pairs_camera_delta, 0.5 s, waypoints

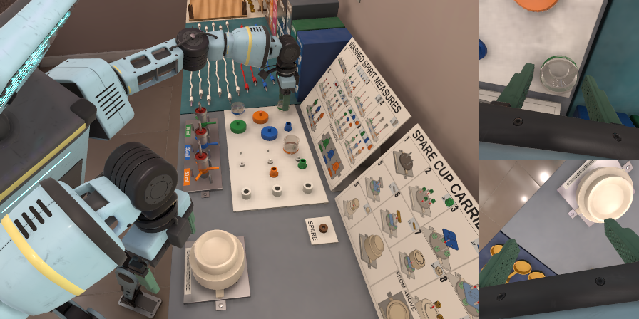R -118 166 568, 4 70 71, 41 -66 63, 110. L 162 -213 1204, 3 70 72, -9 -71 70, 62. Base. Camera 755, -4 -70 -71

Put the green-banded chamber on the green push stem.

R: position x=+0 y=+1 z=-1 rotation rx=+0.0 ry=+0.0 rz=+0.0 | L: position x=+1 y=+10 z=+10 | base forward=+0 left=+0 turn_left=+0.0
